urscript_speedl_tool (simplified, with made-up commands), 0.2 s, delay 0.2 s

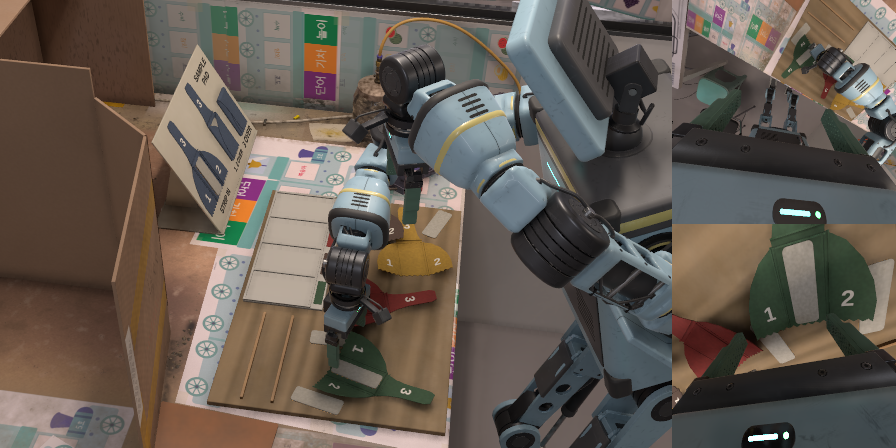R 60 1430 1306, 3 100 4, -44 5 -89, 109. L 124 925 1155, 0 100 0, -16 0 99, 110. Base. Camera 2251, 2 65 76, 100 -3 0

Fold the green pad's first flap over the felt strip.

right: speedl(in_tool([-0.006, 0.000, 0.094, 0.00, 0.00, 0.00]), a=5)
right: rq_move(3)
left: speedl(in_tool([0.000, 0.000, 0.000, 0.00, 0.00, 0.00]), a=5)
left: rq_move(0)
set_base([0.000, 0.000, 0.00])
